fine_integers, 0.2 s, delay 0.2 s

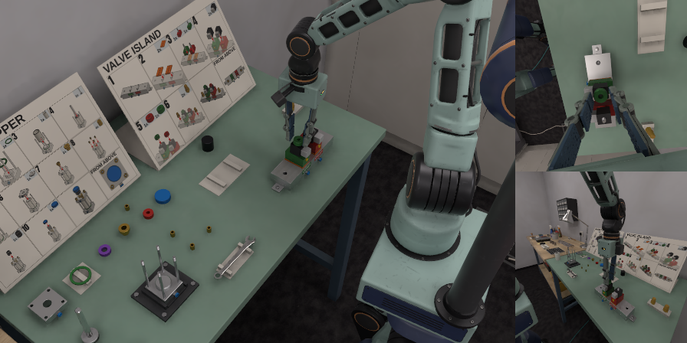R 380 -165 123, 0 0 -100, 100 0 0, 32. Base. Camera 8 765 1115, 31 -59 -75, -89 -46 0
38021,-16547,12306,22166,22259,-5,3204,0,0,0

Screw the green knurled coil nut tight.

37928,-16552,12058,11611,29181,-39,3207,-6,2,0
